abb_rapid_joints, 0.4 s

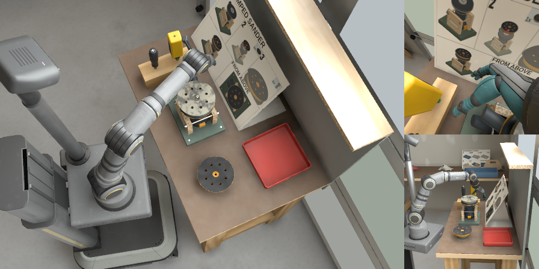R joints -20 17 22 79 4 60 43, 409 353 141, -42 38 -82, 91 15 -40, 81, tips 13 -7 104, 18 85 105, 3 87 105. Torso joints 407. Base. Camera 290 -395 1586, 6 32 -95, 99 -16 1
MoveAbsJ [-19.9,17.1,22.1,79.4,3.8,60.2,42.8], vmax, fine, tool0;
g_MoveTo 80.6;
Set_thumb [12.9,-7.1,104.3];
Set_index [17.9,85.3,105.4];
Set_middle [3.3,87.5,105.4];
Set_torso [406.7];
Set_base [0.0,0.0,0.0];

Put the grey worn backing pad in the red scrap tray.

MoveAbsJ [-23.3,13.7,18.2,65.3,-7.4,80.5,54.6], vmax, fine, tool0;
g_MoveTo 67.8;
Set_thumb [13.1,-0.7,104.5];
Set_index [17.8,77.9,105.0];
Set_middle [3.3,79.8,105.4];
